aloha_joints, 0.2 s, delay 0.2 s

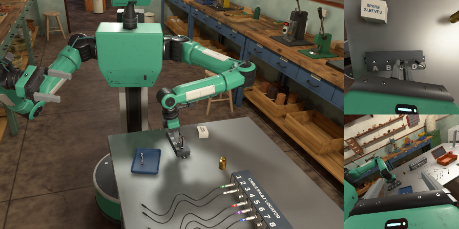R joints 61 28 -13 81 -69 87 -30, 674 -195 381, 7 98 -17, 97 -10 -20, 110. L joints 88 42 -98 116 -100 97 165, 506 210 48, 0 26 -97, 100 1 1, 10. Torso joints 605. Camera 1544 65 792, -85 9 -51, 9 100 4
[1.542, 0.733, -1.714, 2.017, -1.741, 1.685, 2.875, 0.09, 1.068, 0.494, -0.231, 1.414, -1.210, 1.520, -0.529, 1.00, 0.605]

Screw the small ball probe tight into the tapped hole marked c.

[1.540, 0.733, -1.710, 2.015, -1.736, 1.685, 2.893, 0.00, 1.068, 0.494, -0.231, 1.415, -1.210, 1.520, -0.529, 1.00, 0.605]
